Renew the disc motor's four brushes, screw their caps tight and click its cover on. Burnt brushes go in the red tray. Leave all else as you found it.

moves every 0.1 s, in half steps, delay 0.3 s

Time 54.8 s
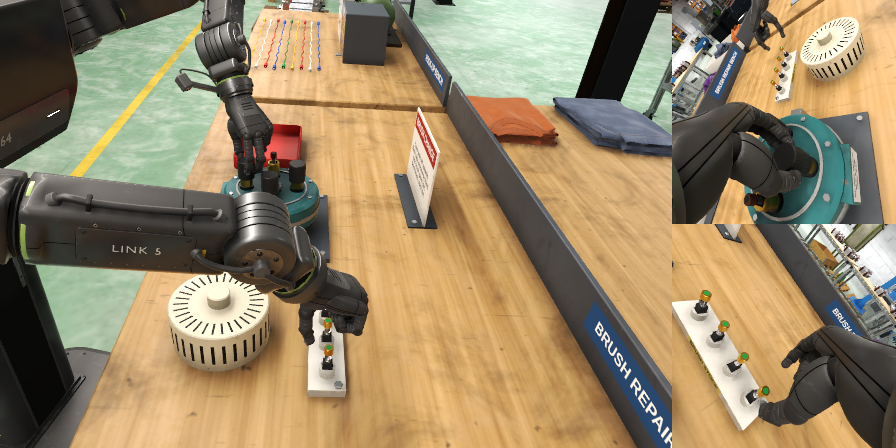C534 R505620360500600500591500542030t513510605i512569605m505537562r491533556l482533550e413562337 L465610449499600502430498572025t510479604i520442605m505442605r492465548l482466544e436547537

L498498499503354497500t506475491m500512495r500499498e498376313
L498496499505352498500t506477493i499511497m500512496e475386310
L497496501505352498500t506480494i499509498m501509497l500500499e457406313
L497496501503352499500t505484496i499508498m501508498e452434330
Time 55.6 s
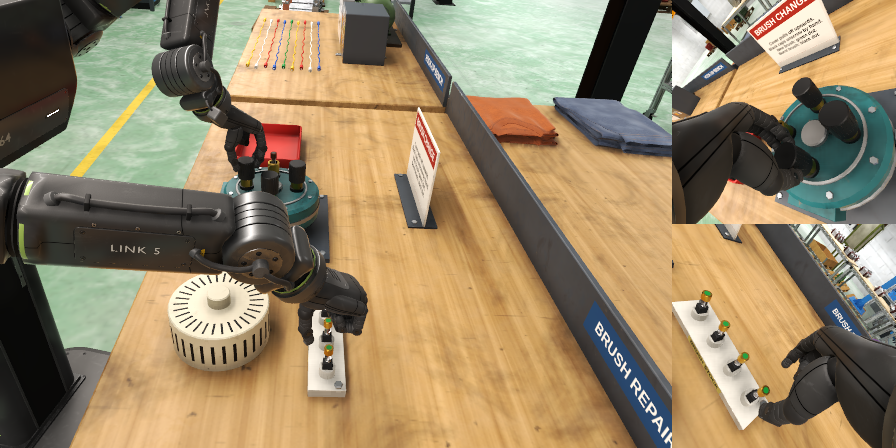C534 R505620360500600500591500542030t513510605i512569605m505537562r491533556l482533550e413562337 L465610449499600500434499424023t512479604i520443605m505443605r491464547l481465543e438520490

L497498501500602500500t501502499i500498499m500499499
L496498500500626500500t500502500i500497500m500498500e507498592
L496498500500634500500t501505500i500496500m500495500r500501503l501501502e517514620
L497500503500636500500t501503500e525540647
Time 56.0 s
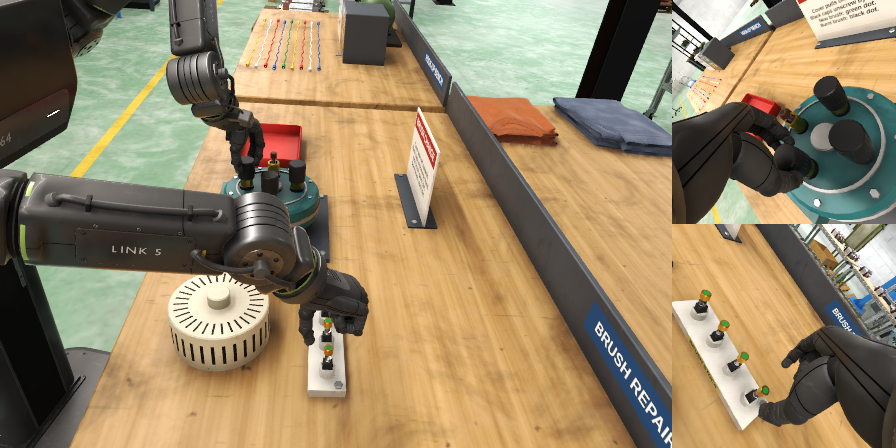C534 R505620360500600500591500542030t513510605i512569605m505537562r491533556l482533550e413562337 L466610448500600500458500409027t510480604i521442606m504441605r491464547l481465543e434517482

L497500501500638500500t501502500m501497500r500503504l501502504e527572669
L497500501498638499500i499499500m501500500r500501503e523608688
L498498504498636499500r500500503l500500503e509624681
L500498506498636499500r500499503l500500501e490618658
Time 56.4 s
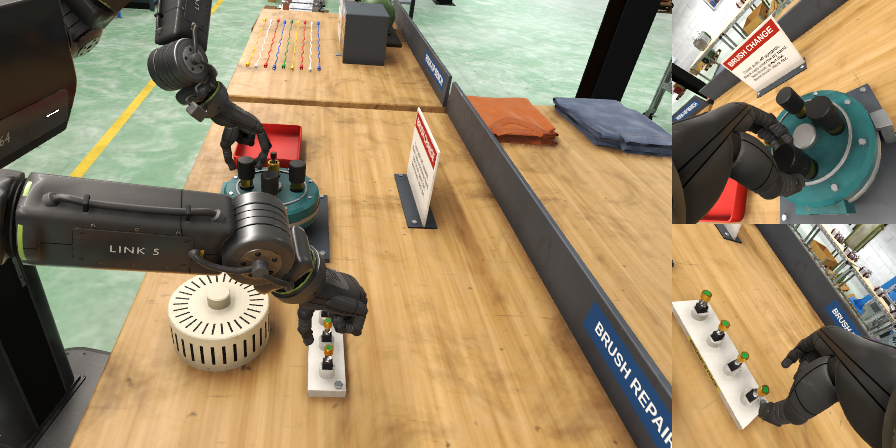C534 R505620360500600500591500542030t513510605i512569605m505537562r491533556l482533550e413562337 L465610448499600500406500467035t512485604i521438605m504437605r491465549l482466545e436518499

L501500507498632499500r500500502l500500501
L500500504498626499500l500500501
L502498501496620498500r500501501e488544545
L503496499496616498500e504572532
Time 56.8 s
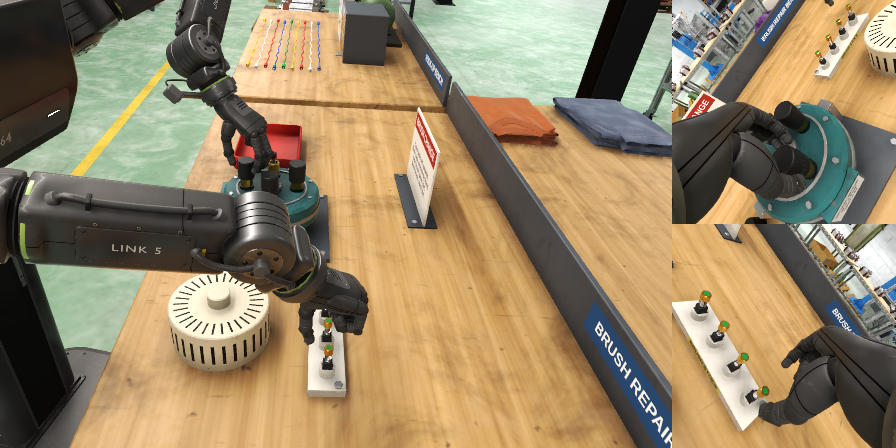C534 R505620360500600500591500542030t513510605i512569605m505537562r491533556l482533550e413562337 L465610448499600501410498544036t512485604i520437605m505437605r492465553l482467548e438535527

L504498500496616500500l501500501
L502498501497622501500
L500498500497630503500t501498500i500502500m500502500
L496498498497636501500t501495500i500505500m500505500
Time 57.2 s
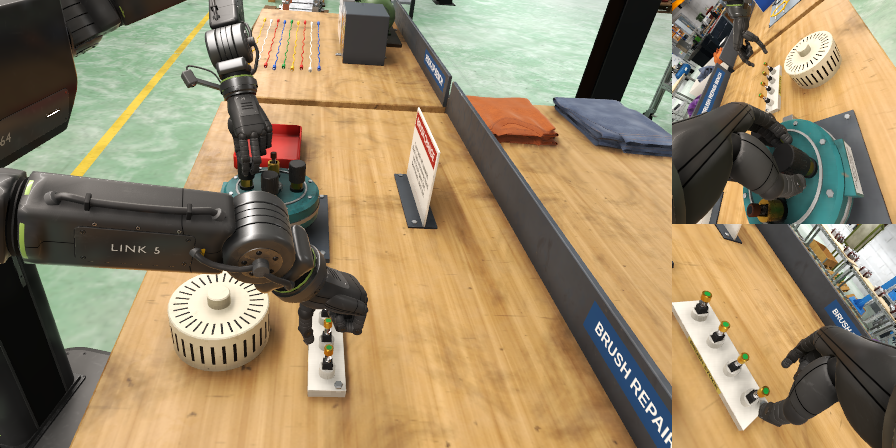C534 R505620360500600500591500542030t513510605i512569605m505537562r491533556l482533550e413562337 L465610448500600502461498592036t512485604i520437605m505437605r492466555l482467549e435544538

L496498498497636503500e552540422
L496498498496604500500t500496500i500504500m500505500
L496498498497558501500t500499500i500501500m500501500
L497498501498486499500t500493499i500504499m500503499l500500499
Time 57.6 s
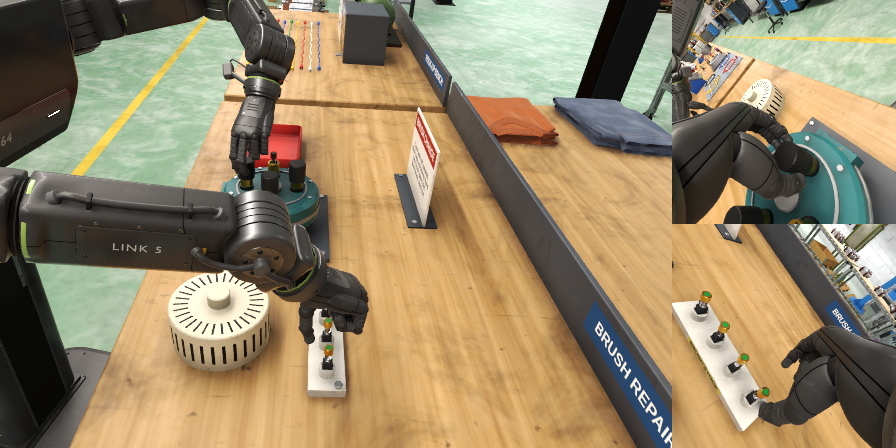C534 R505620360500600500591500542030t513510605i512569605m505537562r491533556l482533550e413562337 L466610449500600502530498595032t512483604i520439605m505439605r492466555l482467550e441556534

L497498501501422498500t501482495i499509498m500507497r500500498l500500498e471482549
L497498503501380498500t502474491i499513496m499511495
L497498501500362500500t503476492r500500497l501500498
L497498501498362499500t504476492i498514496m499512496l501500498e457442545
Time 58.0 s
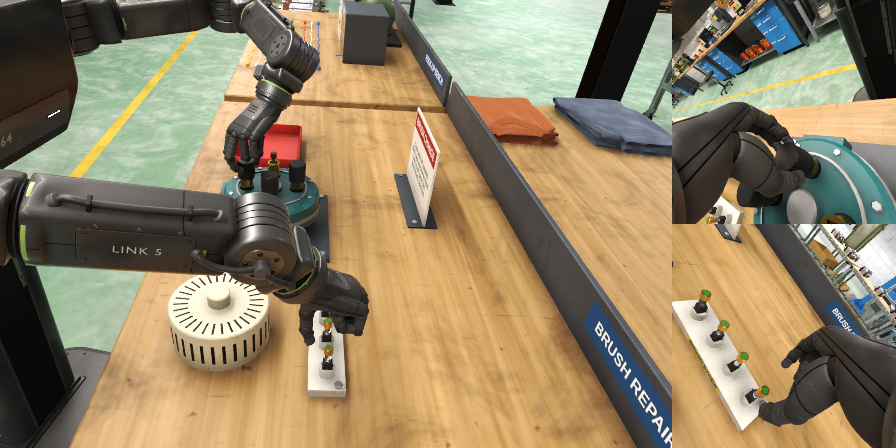C534 R505620360500600500591500542030t513510605i512569605m505537562r491533556l482533550e413562337 L465610448500600500566500575027t513481604i520442605m505442605r492466555l482467550e445559527

L496498498498368499500t505476492r500500498
L496498500496374498500r500500498l500500498
L496498500496374498500t504480493i498511497m501509497r500500498l500500498
L496498498496370498500t504485496i499509498m501506498r500500498
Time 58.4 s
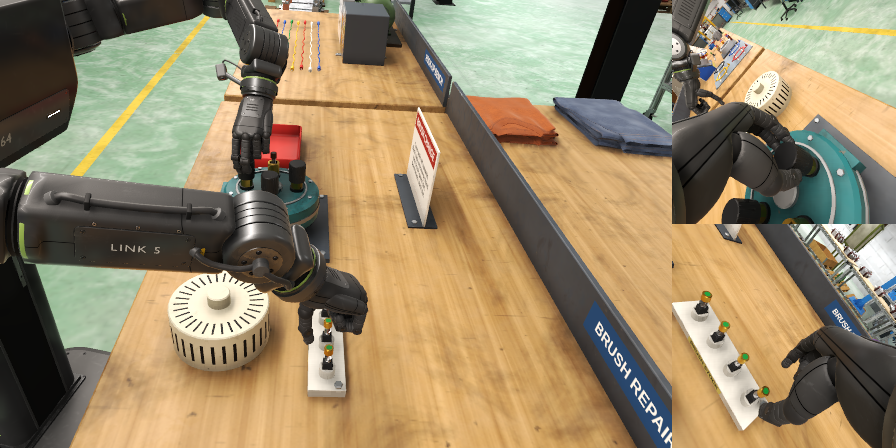C534 R505620360500600500591500542030t513510605i512569605m505537562r491533556l482533550e412562337 L466610449500600502500498600023t511478604i520443605m504444604r492466552l483467547e438553538

L497496497497364497500t504489497i499507498m501505498r500500498l500500498
L497496497497358497500t504492498i499506499m500504499r500499498e542470409
L497496497500356496500t504492499i499505499l500499499e539432371
L497496497502354496500t504489498i499507499m500506499l500499499e521394335
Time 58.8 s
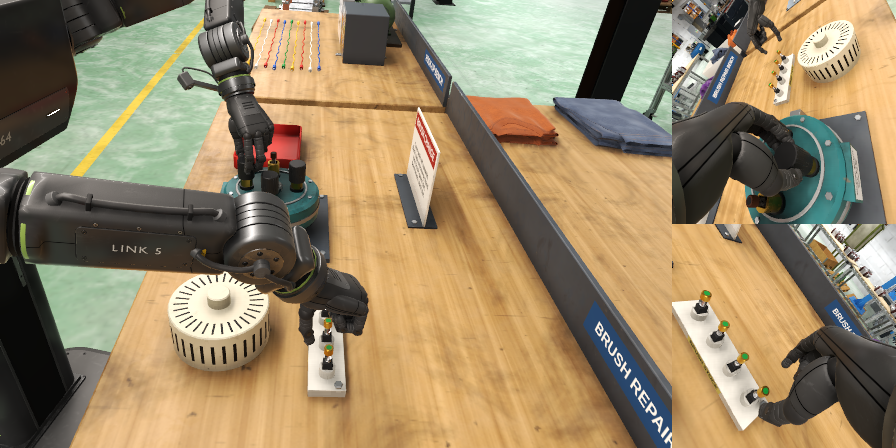C534 R505620360500600500591500542030t513510605i512569605m505537562r491533556l482533550e413562337 L465610449499600502434498575023t511478604i520443605m505443605r492467550l482467545e436545537

L497498497503354497500t505482495i498510497m500509497r500499499e498378313
L499498497503354497500t505481494i498511497l500499499e475386305
L498496499503352497500t505483495i498510497e465414319
L498496499503352497500t505484496m500508498r499499500e464446337
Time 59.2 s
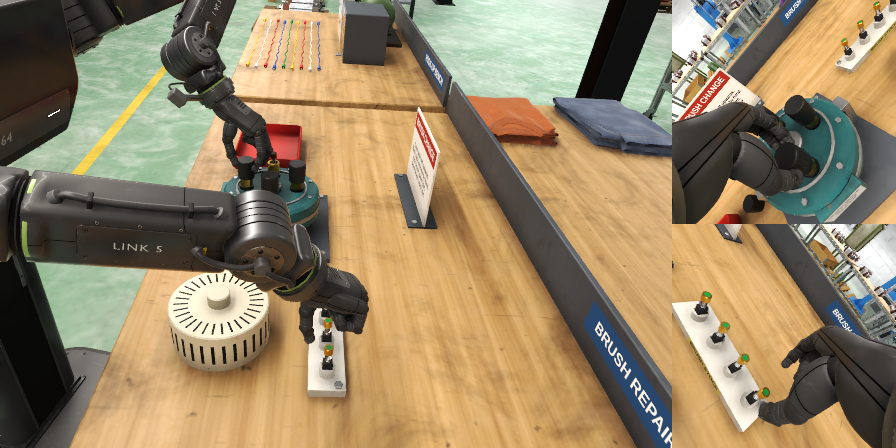C534 R505620361500600500591500542030t513510605i512569605m505537562r491533556l482533550e413562337 L465610449498600499400498504024t512479604i520443605m505443605r492466548l482466544e442536520

L498496499503352497500t504485496i499509498e468474359
L499496497502368496500t502490498i499506499m500505499r500499500e479496394
L499496497501410498500t500497500i500501500m500501500r501500500
L501498498501466498500t500501500i500499500m500499500
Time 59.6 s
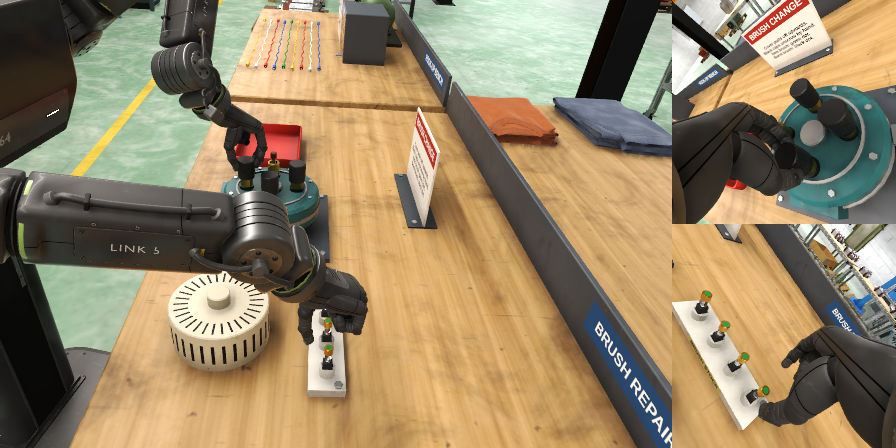C534 R505620360500600500591500542030t513510605i512569605m505537562r491533556l482533550e413562337 L465610449499600499431499428023t513479604i520443605m505444605r492465547l482465543e437520491

L500498500500538500500m500499499r500501500
L499498502500594500500t501502500i500499500m500499499e483472525
L497498501500628500500t500502500i500498500m500498500e490474561
L497498503500642500500t500504500i500496500m500497500e508494599
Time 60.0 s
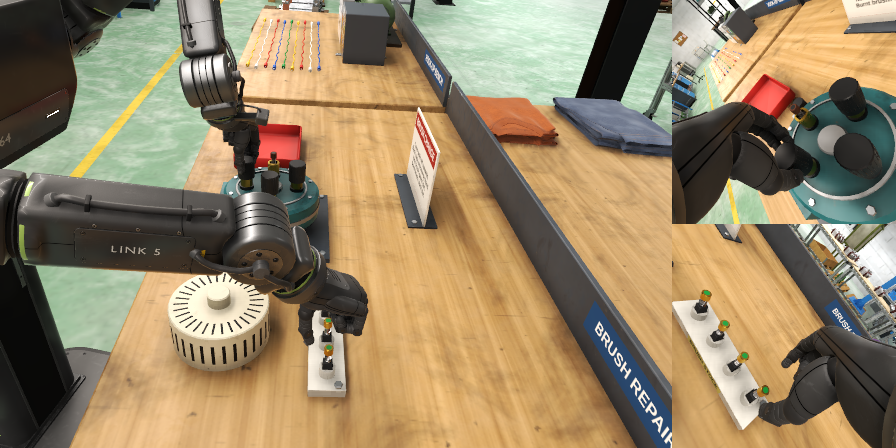C534 R505620360500600500591500542030t513510605i512569605m505537562r491533556l482533550e413562337 L465610448500600500481500402026t512480605i520441606m505442606r492465547l482465543e435519478

L497500501500644500500e518512627
L497500501500646500500r500500502l500501503e528542657
L496500500498646499500r500501503e530580682
L496498500498646499500m500499500r499499504l500502505e525616699
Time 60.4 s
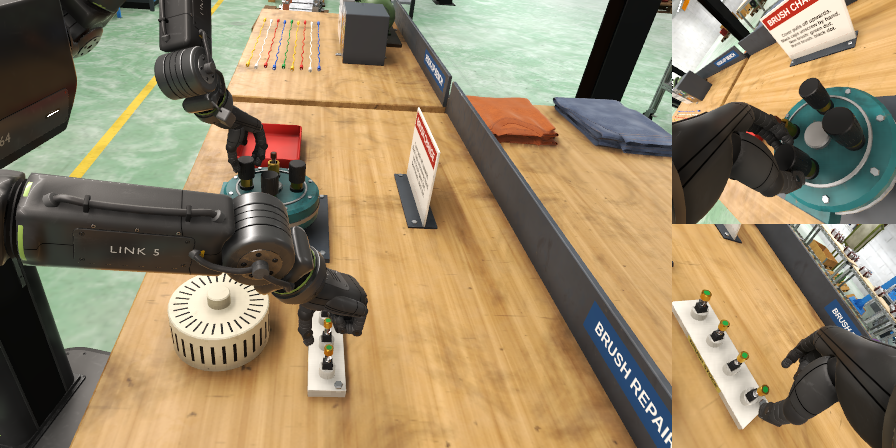C534 R505620360500600500591500542030t513510605i512569605m505537562r491533556l482533550e413562337 L465610448500600500436500423030t512482605i520440606m505440605r492465547l482465543e433515486

L498498504498644499500r500501505l500500503e507628690
L501498507498640499500l500500502e487612655
L501500507498632499500r500501503l501500501
L500500504498624499500l500500501
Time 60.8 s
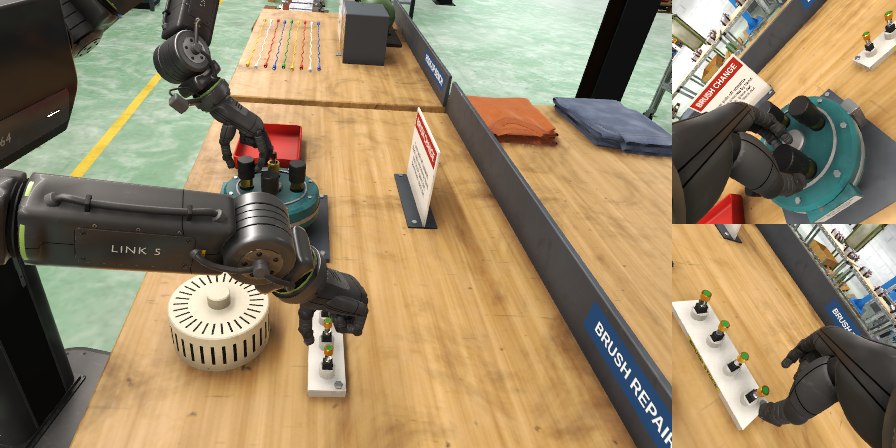C534 R505620360500600500591500542030t513510605i512569605m505537562r491533556l482533550e413562337 L465610448499600501400499508035t512484604i520437606m505437605r492466550l482466546e438525514

L502498501496618498500r500500501l500500501e491544542
L504496500496616498500l500500501e507572529
L504498500496618500500
L501500503497628503500l501501501
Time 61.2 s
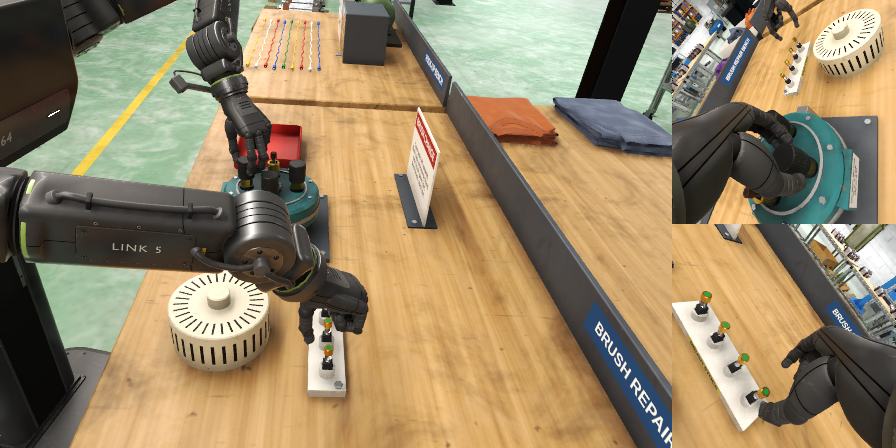C534 R505620360500600500591500542030t513510605i512569605m505537562r491533556l482533550e413562337 L465610448499600502428498569035t512485604i520437606m505437605r492467554l482467548e435539535

L497498501497638503500t500496500i500505500m500504500
L496496498497644503500t500495500i500506500m500505500
L495496496495632502500t500495500i500506500m500505500e549534423
L497498497496592500500t500499500i500502500m500501500
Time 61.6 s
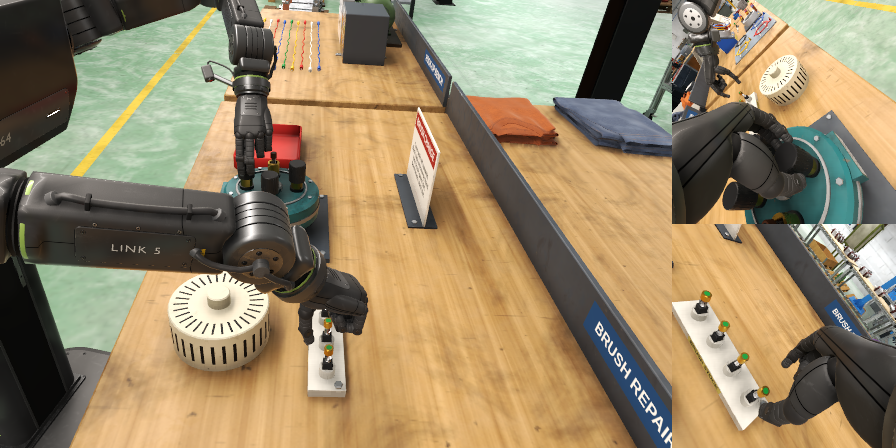C534 R505620360500600500591500542030t513510605i512569605m505537562r491533556l482533550e413562337 L466610449500600502496498600036t512485604i520437606m505437605r492467555l482467549e437551538

L496498498497548501500t501492498i499505498m500503498r500499499l500500499
Lt501481495i499509497m500507497r500500498l500500498
Lt502474491i499513496m500511496r500500497
Ll501500498
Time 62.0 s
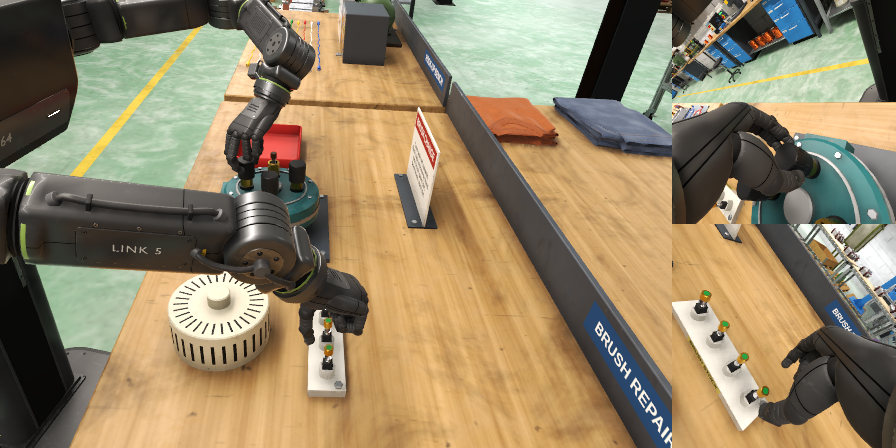C534 R505620360500600500591500542030t513510605i512569605m505537562r491533556l482533550e413562337 L465610448500600500564500576027t513481605i520442606m505442605r492467555l482468550e445558528

L496498500501498498500t502474491i498514496m500511496r500500498l501499498
L496498500501466498500r500500498
L497498501501422498500t502476492m500509497r500500498l500500498
L497498501501382498500t502482495i499509498m500506498r500500498l500500498e455472570
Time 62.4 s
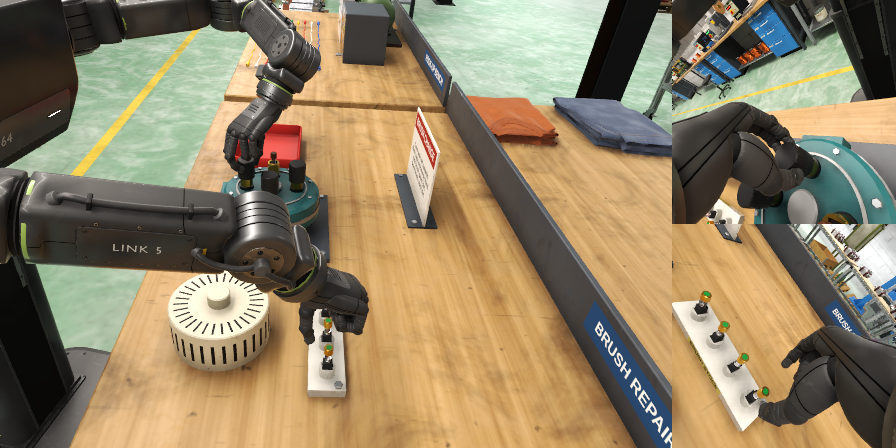C534 R505620360500600500591500542030t513510605i512569605m505537562r491533556l482533550e412562337 L465610448499600500570501571023t513479604i520443605m505444604r492466553l482467548e446558526

L499498502500362500500t502490498i499505499m500502500r500500498
L497498501498362499500t502492498i499504499r500500498l500500498
L497498501498368499500t503493498m500502499r500499498l500499499
L496500500498374499500t503494499i499504499m500502499r499499499e481454509
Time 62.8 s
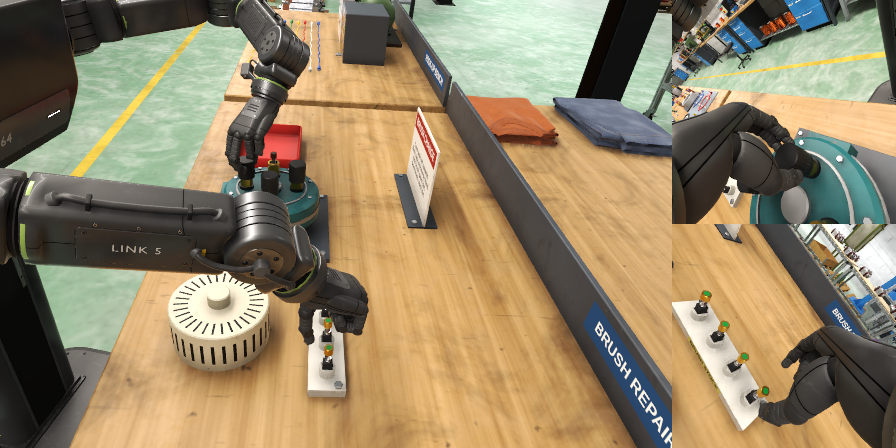C534 R505620360500600500591500542030t513510605i512569605m505537562r491533556l482533550e412562337 L465610448501600501542499591023t512479604i520443605m505444604r492467550l482467545e442556532

L496500500498374499500t503491498i499506499m500504499r499498500e499486497
L496498498496370498500t503483496i499510498m500508498
L498498499497364497500t504475492i498514496m499512496
L499498497498358495500t504475491m499513495r500499499e543466414
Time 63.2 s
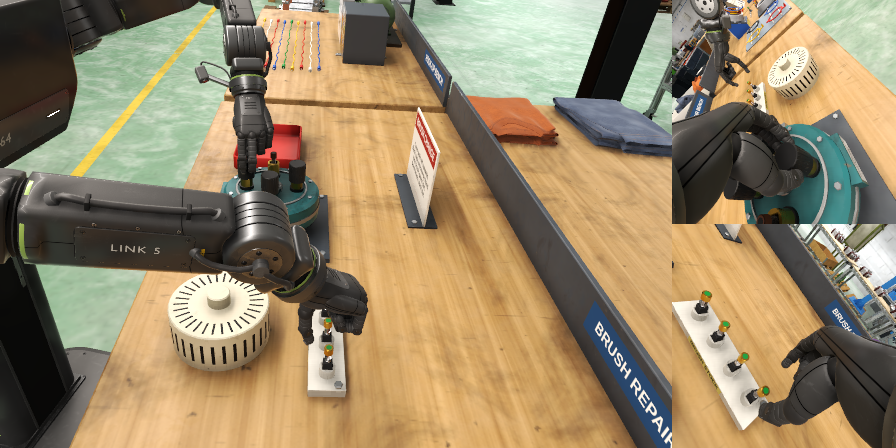C534 R505620360500600500591500542030t513510605i512569605m505537562r491533556l482533550e413562337 L465610449500600502475498597025t512480604i520443605m505443605r492466548l482466544e435547538

L499498497500354496500t504477492l500499499e541424372
L499498497502354496500t504481494i498511497m500510497e525388337
L498498499503354497500t504483495i499510497m501508497e501374316
L499498502503354497500t504487496i499508498m501507498e477380306
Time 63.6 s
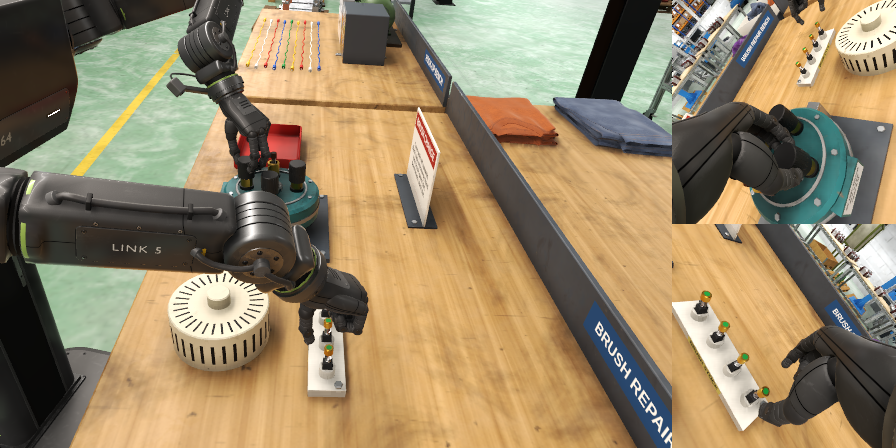C534 R505620360500600500591500542030t513510605i512569605m505537562r491533556l482533550e413562337 L465610449498600500411498546023t512478604i520443605m504443605r491464548l482466544e439546533

L499496502503352497500t504490498i499506499m501505499r500500499e459398307
L499496502503352497500t503493498i499505499m500505499e455430323
L500496500503352497500t503490497i499507498m500506498e463466350
L498496499503364499500t501492499i499505499m500504499e472492380
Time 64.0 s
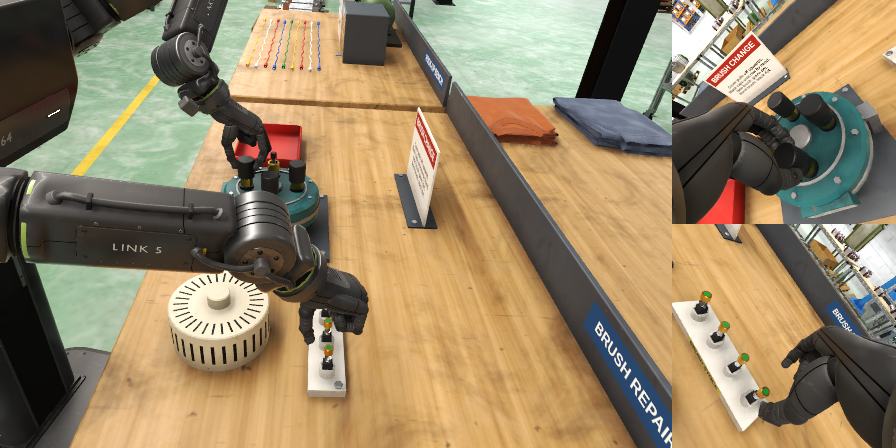C534 R505620360500600500591500542030t513510605i512569605m505537562r491533556l482533550e413562337 L465610448498600499406498465023t512478604i520443605m505442605r491464547l482465543e441527506

L498496499503404499500t500497500i500501500m500501500
L498498499500458500500t500500501i500499500m500499500
L498498499500532500500t501501500i500498500m500499500e487486495
L497498501500590500500t501502500i500498500m500499500
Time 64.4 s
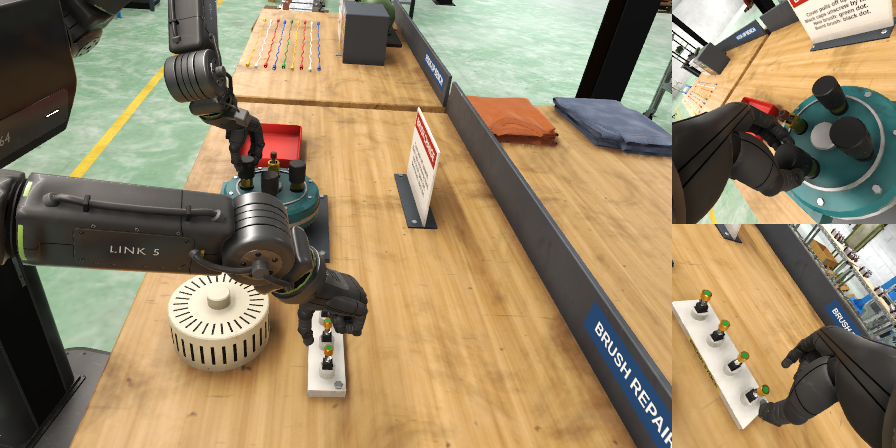C534 R505620360500600500591500542030t513510605i512569605m505537562r491533556l482533550e413562337 L465610449500600500454500411024t513479604i520443605m505443605r492464547l482465543e435518481

L497498503500626500500t500503500i500498500m500498500e498480566
L495498502500640500500t500504500i500496500m500496500e521504611
L497500501500644500500r500500501l500500501e530522640
L499500502498646499500m500499500r500502503l500501503e528540655
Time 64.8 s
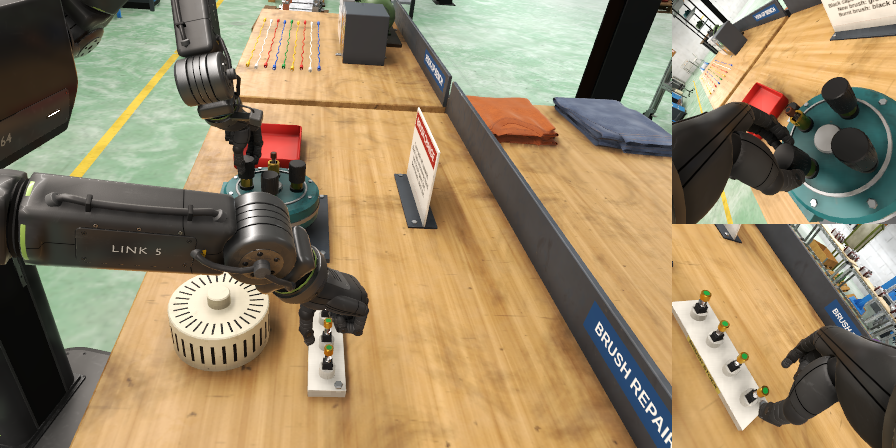C534 R505620360500600500591500542030t513510605i512569605m505537562r491533556l482533550e413562337 L466609448500600500463500407028t513481605i520440606m505440605r492464547l482465543e432516478

L497500501498646499500r500502505e529572679
L496498500498646499500r500501503l500502504e525608695
L497498503498644499500r500500502l500500503e509628690
L501498507499642497500r500500502e489618660
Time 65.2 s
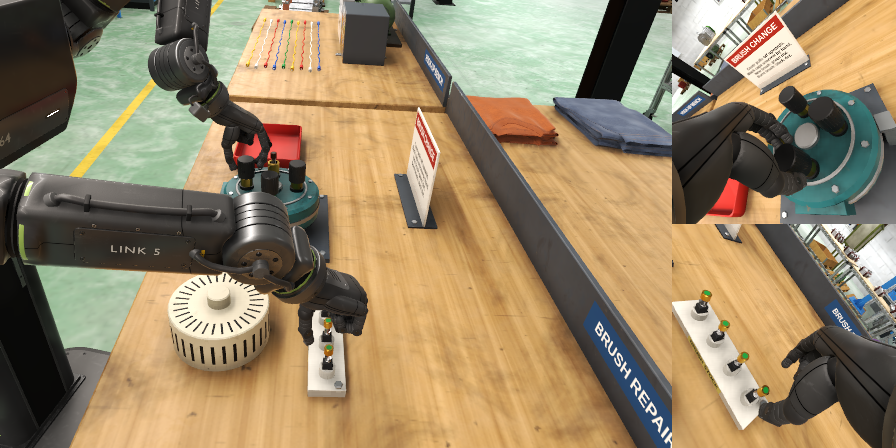C534 R505620360500600500591500542030t513510605i512569605m505537562r491533556l482533550e413562337 L465609448499600500407499464035t513484605i520437606m505436605r492465548l482465544e435517498

L501500507498636499500l501500501e478584614
L502500505498628499500r500500502l500500501
L502498501496622498500r500500502e491554546
L504496500496616498500l500500501e507576531
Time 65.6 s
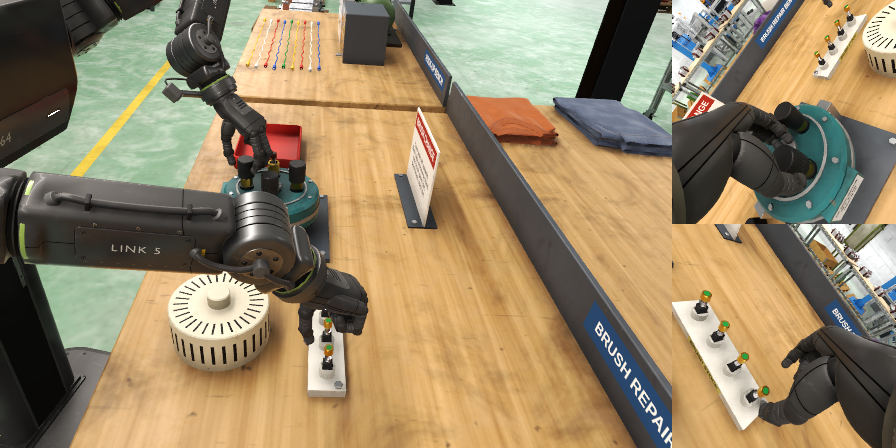C534 R505620360500600500591500542030t513510605i512569605m505537562r491533556l482533550e413562337 L465609448498600501411498545035t513484605i520437606m505437605r492466552l481466548e437534527

L504498500496618500500r500500502
L502498501497628503500l501501501
L497498501497638503500t500495500i500505500m500504500
L496498498497644503500t500494500i500506500m500505500
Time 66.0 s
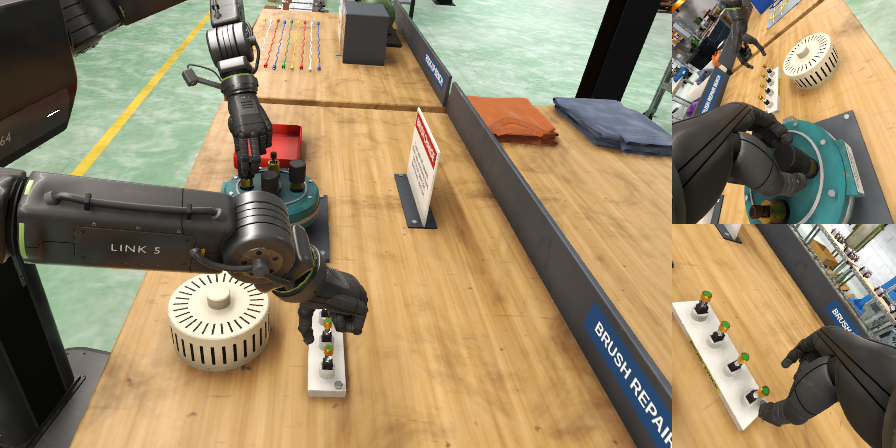C534 R505620360500600500591500542030t513510605i512569605m505537562r491533556l482533550e413562337 L465610448500600502455498589035t513484605i520437606m505437605r492466554l481466549e435544538

L494498498495632502500i500507500m500505500e549534423
L497498497496592500500t499495500i499502500m500505500
L496498498498534499500t499497499i499503499m500501499
L497498501501460498500t500485496i499507498m500504498r500500498l500500499
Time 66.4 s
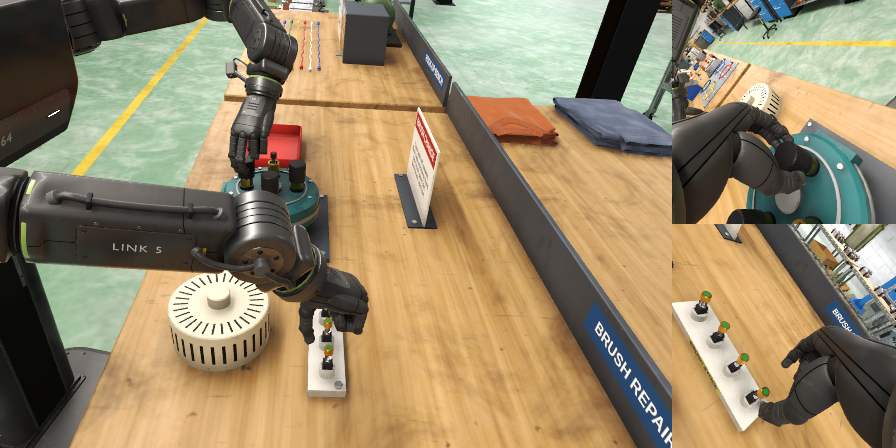C534 R505620360500600500591500542030t513510605i512569605m505537562r491533556l482533550e413562337 L466609449500600502526498597031t513482605i520439606m505439605r492466556l482467550e441557534

L497498503501404498500t501476492i499512497m500508497l500500498
L497498501500370500500t502476492m500509497r500500497e454466569
L497498501498360499500t504475491i498513496m499510496l501500498
L498496499498362499500t505474491i498514496m499512496r500500498l501499498
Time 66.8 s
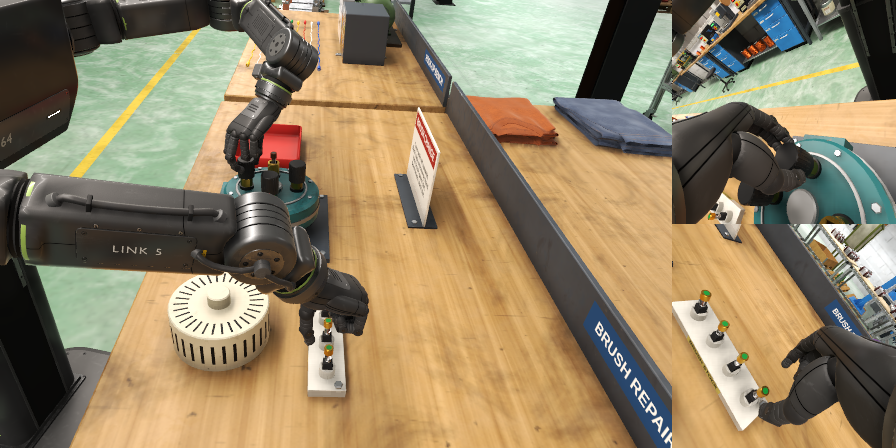C534 R505620360500600500591500542030t513510605i512569605m505537562r491533556l482533550e413562337 L465609448500600500566500575026t513481605i520442606m505443605r492466556l482467550e445558528

L496496498498370499500r500500498
L496498498498372499500m500511496r500500498l500500498
L496498498496370498500t504474490r500500498l500500498
L496496498496366498500
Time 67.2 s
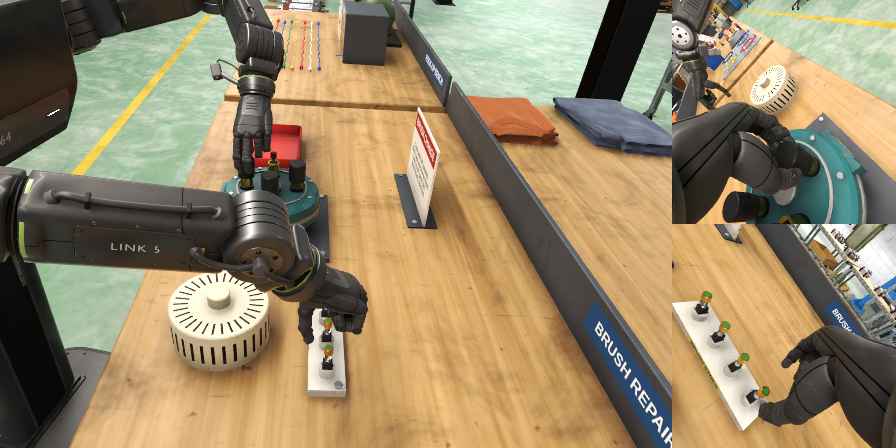C534 R505620360500600500591500542030t513510605i512569605m505537562r491533556l482533550e413562337 L465610449500600502492498600023t512478604i521443606m505443605r492466552l483467547e437551538

L497496497497360497500t505474490r500500498l500500498
L497496497497356497500e542450390
L498496495499354497500e530408350
L499496497502354496500t506474490r500499499l500499499e508378321
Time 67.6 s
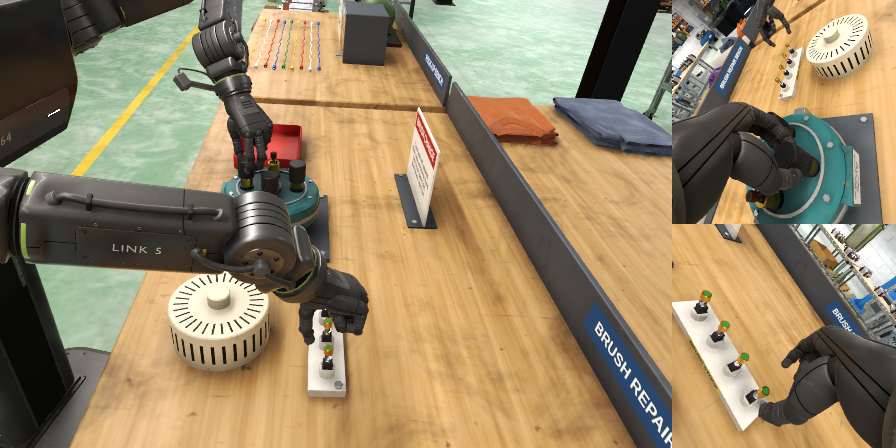C534 R505620360500600500591500542030t513510605i512569605m505537562r491533556l482533550e413562337 L465610449499600501427498568023t511478604i521443606m505443605r492466550l482466545e436544536

L499494497503352497500e483376307
L500492500505352498500e467398310
L500490500504352500500t508474490r499499499l500499500e461428328
L500490500503352499500e461458349
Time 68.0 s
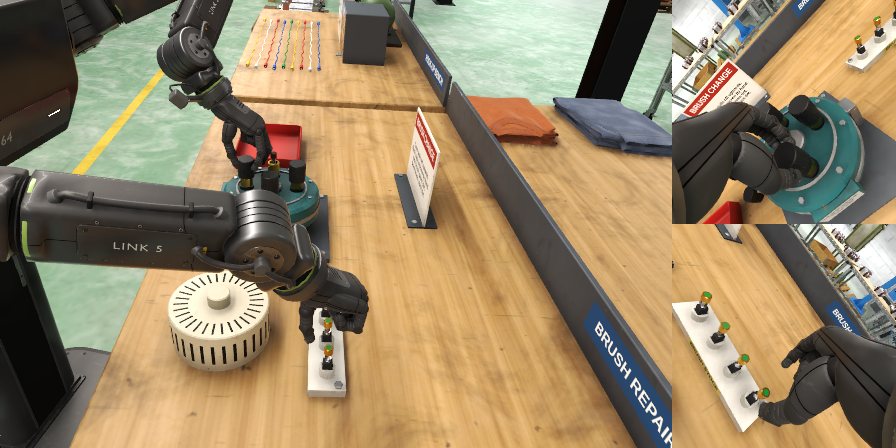C534 R505620361500600500591500542030t513510605i512569605m505537562r491533556l482533550e413562337 L465610449498600499400498504022t510478604i521443606m505443605r492466549l482466544e441533516

L497490501503354499500e470482375
L496492498501386498500t504474490i497515495m500510496r500499499e484500413
L496494498500432500500e494506452
hold
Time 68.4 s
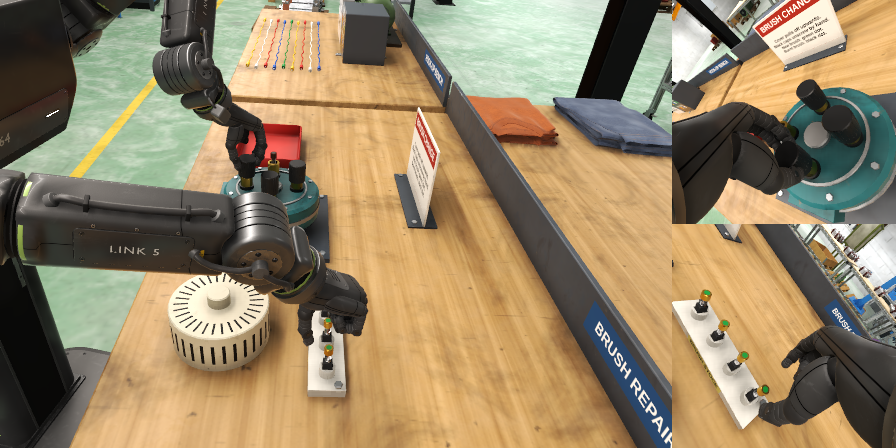C534 R505620360500600500591500542030t513510605i512569605m505537562r491533556l482533550e413562337 L465609449499600500438499421023t514478604i521443606m505443605r491465547l482465543e436518488

Lt501475490
Lt500479493i498513496m500507498
Lt500482494i498512496m500506498
L497492501500504500500
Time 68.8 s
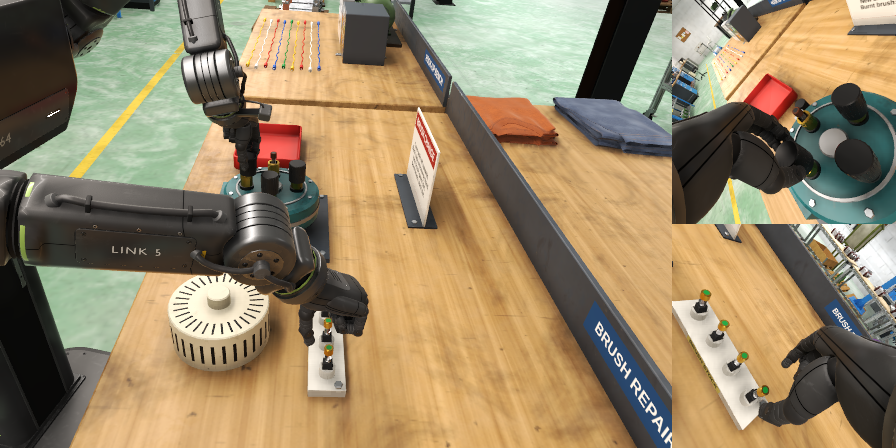C534 R505620360500600500591500542030t513510605i512569605m505537562r491533556l482533550e413562337 L465608448500600500484500401023t516478604i520442606m505444605r491464547l482465543e434518477

L499472502500514500500
L498450506500528500500
L498432514500544500500
L497430533500556500500t500482494i498512497e463450563
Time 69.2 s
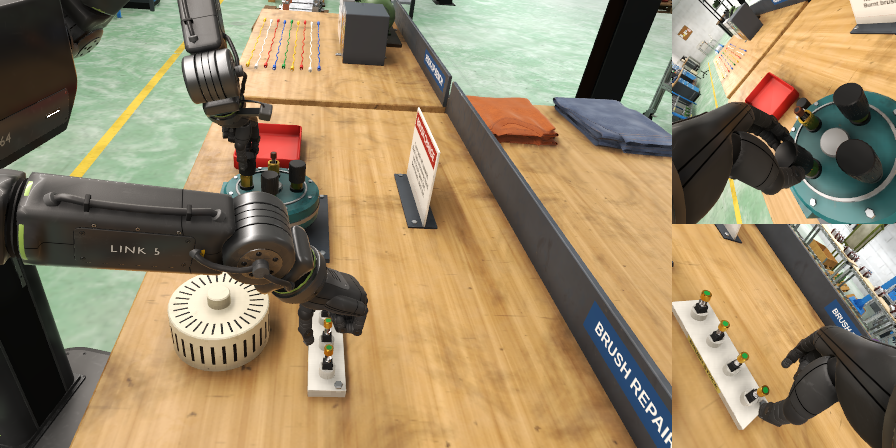C534 R505620360500600500591500542030t513510605i512569605m505537562r491533556l482533550e413562337 L465608448500600500484500401023t515478604i520442605m505443605r491464547l482465543e434518477

L497448568500564500500t500479493i498513496m500508497e461452592
L500472604500572500500t501476492i498514496m500510496e463462625
L500496634500582500500t502475491i498515496e463484667
L499516647500590500500e471524709
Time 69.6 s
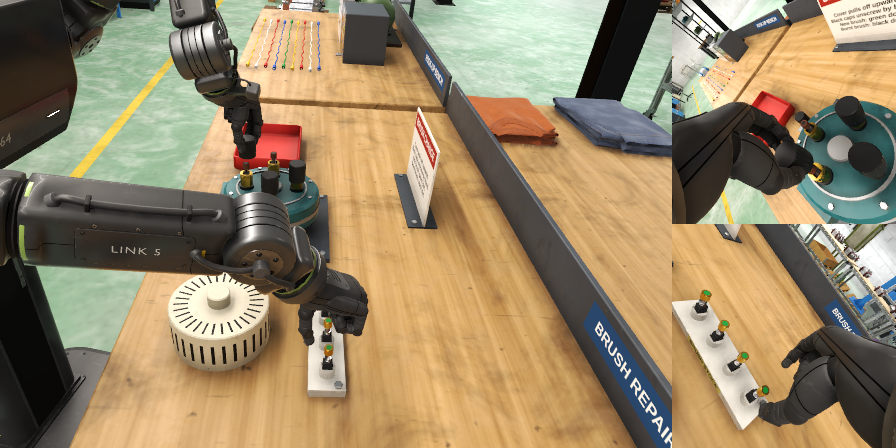C534 R505620360500600500591500542030t513510605i512569605m505537562r491533556l482533550e413562337 L465598450500600500463500407023t514478604i520442605m505443605r491464547l482465543e429511484

L494542638500598500500e484588745
L494566619500602500500i498515495e489660760
L496596592500604500500e480712739
L498618566501602498500e461726692
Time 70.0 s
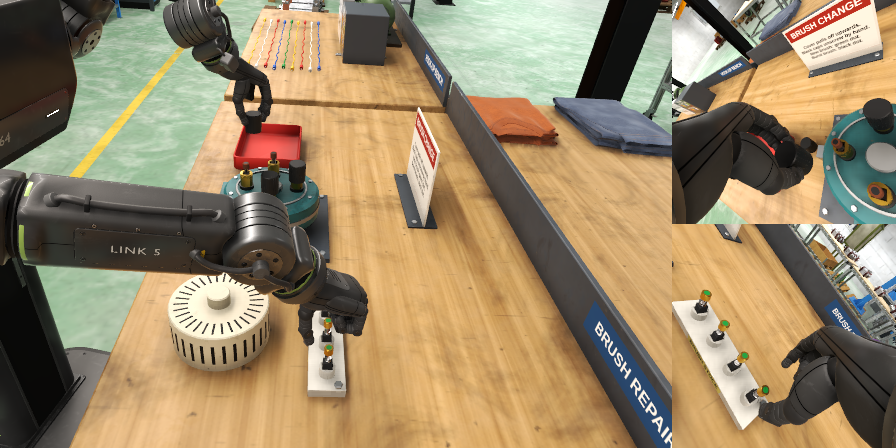C534 R505620360500600500591500542030t513510605i512569605m505537562r491533556l482533550e413562337 L466596469500600500426500432023t513478604i520442606m505443605r491464547l482465543e422507509

L498636540501598498500e456708631
L497640523502588496500e456670585
L497624512502572496500e471620544
L497600507499552497500e479578524
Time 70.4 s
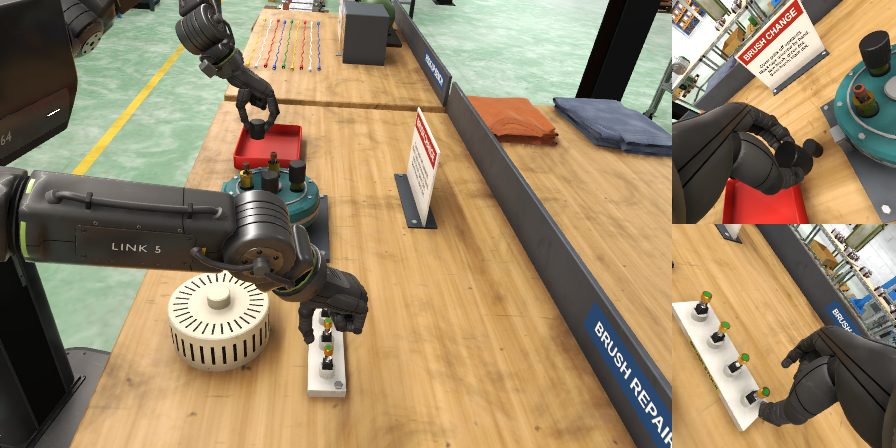C534 R505620361500600500591500542030t513510605i512569605m505537562r491533556l482533550e413562337 L465609486498600499401498486023t513478604i521443605m505443605r491464547l482465543e419536549

L498568504498530499500e495544507
L499546502t501483495i498510498m500507498e505524498
Lt500496499i500502499m500502499e504514500
L498510499t500501500i500499500m500499500
